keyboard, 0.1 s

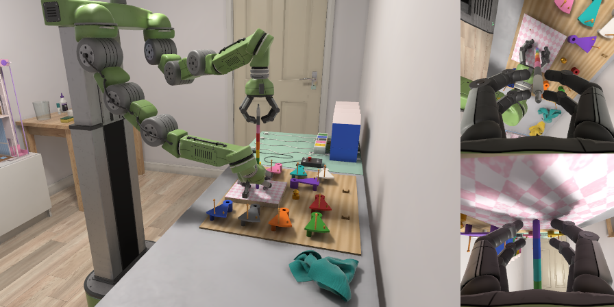R 93 479 1112, 26 61 75, -94 0 33, 44, tips 18 -30 147, 18 30 147, -18 29 147, -18 -29 147. L 93 254 1090, 0 100 0, 100 0 7, 19, tips 19 18 131, 18 -18 131, -18 -17 130, -18 17 130. Base. Camera 1310, 0 31 95, 100 1 0

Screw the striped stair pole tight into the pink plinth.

R> x1 L> d3 w2 q12
